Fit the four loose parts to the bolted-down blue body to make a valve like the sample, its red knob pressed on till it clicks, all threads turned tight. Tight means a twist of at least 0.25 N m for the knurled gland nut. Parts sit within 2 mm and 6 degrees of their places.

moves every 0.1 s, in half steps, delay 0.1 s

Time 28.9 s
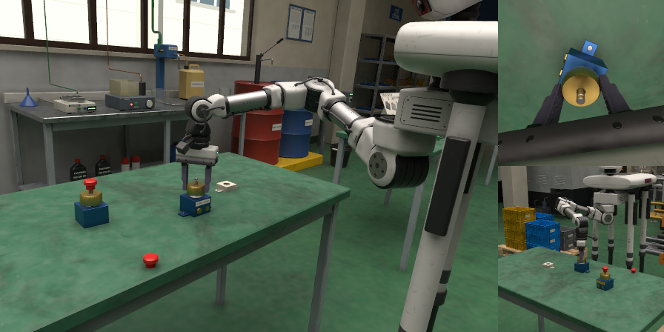C517 R470598505501600501401500514053e555527533

R502502500498546502500
hold
hold
hold
R502504498500500500513
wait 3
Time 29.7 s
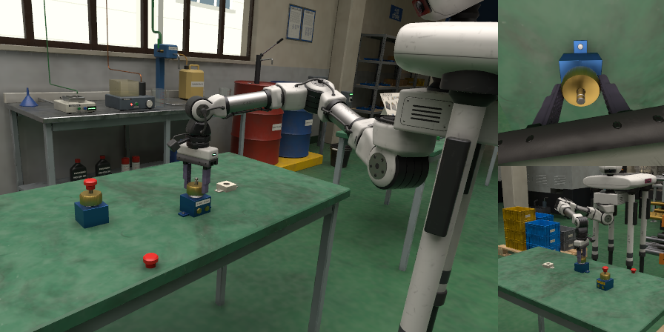C517 R470598505500600500414500550053e555527534

hold
hold
R498498500500472502500
R498496500500426500500
R498496502500390500500e499530510
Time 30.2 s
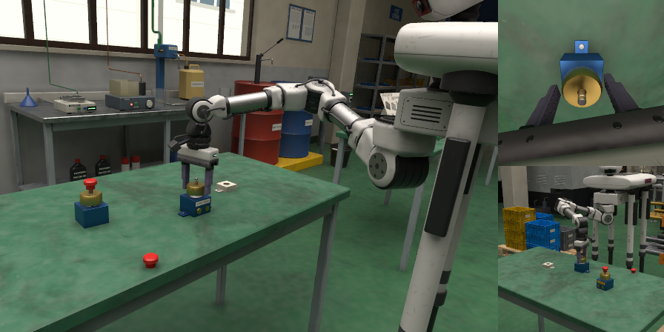C517 R470598505500600500413500549066e555528534

R498498500500376500500
R500500500500374500500
R500500500502374500500
R500500500502376502500
R500502500500376500500
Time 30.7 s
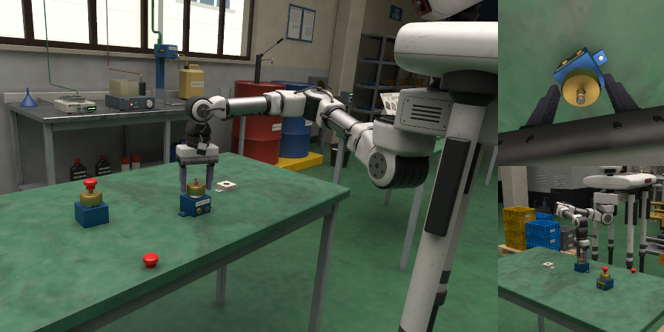C517 R470598505500600500411500454066e555535536

R500500500500374500500
R498500500500374500500
R500500500502374500500
R500500500502376500500
R500500500500376500500
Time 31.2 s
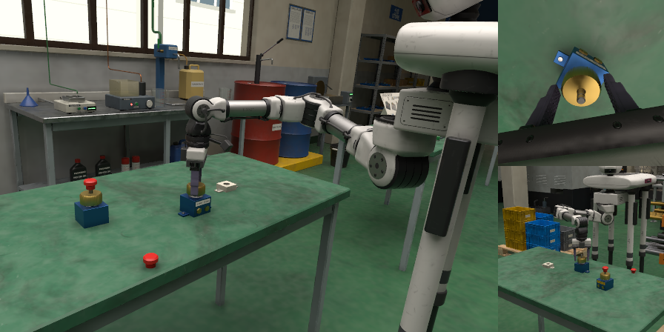C517 R470598505500600500512500401066e555540537

R500500500500374500500e500524504
R500500500500374500500
R500500500500374500500
R500500500500376500500
R500502500500376500500
